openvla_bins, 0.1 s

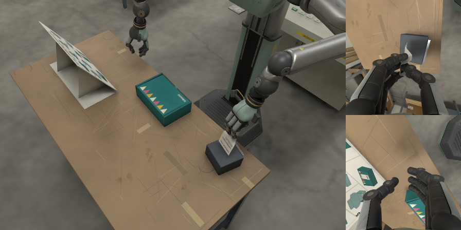R -183 -329 1388, -18 61 77, 98 3 21, 20, tips 0 -20 145, 23 18 146, 0 18 146, -23 18 147. L 226 60 1021, -31 69 65, 86 -9 51, 0, tips 0 3 143, 23 1 144, 0 -10 147, -23 -1 145. Base. Camera 1053, 1 -61 -79

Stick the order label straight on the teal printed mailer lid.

128 128 128 128 128 128 40 128 128 128 128 128 128 128 128 128 128 128 128 128 128 128 128 128 128 0 128 128 128 128 128 128 128 128 128 128 128 128 128 128 128
